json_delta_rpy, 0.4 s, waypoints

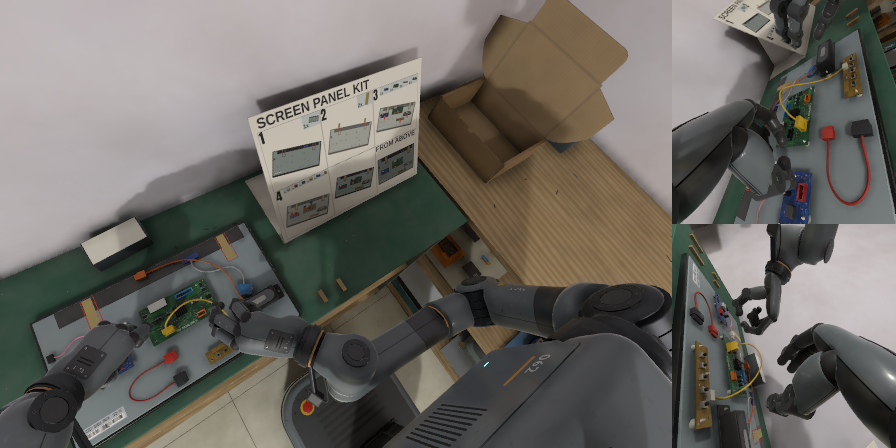R 409 189 111, 76 13 -63, 34 75 57, 42, tips 16 18 124, 26 76 124, 6 76 125, -13 41 66. L 458 365 58, 17 -3 -99, -56 82 -12, 5, tips 18 -31 106, 25 -62 108, 6 -44 74, -13 -40 66. Base. Camera 280 196 733, 27 -38 -89, -54 -82 18

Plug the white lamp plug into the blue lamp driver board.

{"right": {"position": {"x": 0.0, "y": 0.1, "z": 0.2}, "grip": 0.43, "index": {"index_x": -0.1, "index_y": -0.5, "index_z": 0.8}, "middle": {"middle_x": 0.0, "middle_y": -0.4, "middle_z": -0.1}, "ring": {"ring_x": -0.2, "ring_y": 0.1, "ring_z": -0.5}}, "left": {"position": {"x": 14.6, "y": 4.9, "z": -2.6}, "rotation": {"roll": -1.9, "pitch": 5.2, "yaw": 16.4}, "grip": 0.09, "thumb": {"thumb_x": -0.9, "thumb_y": 3.0, "thumb_z": 0.9}, "index": {"index_x": 0.1, "index_y": -2.5, "index_z": 1.3}, "middle": {"middle_x": 0.0, "middle_y": -0.1, "middle_z": 0.9}, "ring": {"ring_x": 0.0, "ring_y": -0.1, "ring_z": 1.0}}}
